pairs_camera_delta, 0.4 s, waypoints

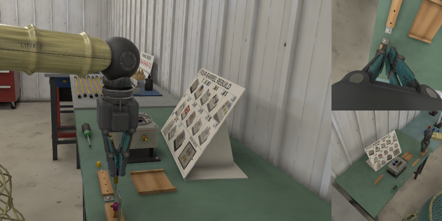R -108 119 697, -6 96 26, 95 -2 30, 6. Base. Camera 413, 6 -97 -26

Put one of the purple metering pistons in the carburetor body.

position x=+26 y=-96 z=+128 rotation rx=-0.1 ry=-0.1 rz=+0.2 grip=-6 | base forward=+0 left=+0 turn_left=+0.0
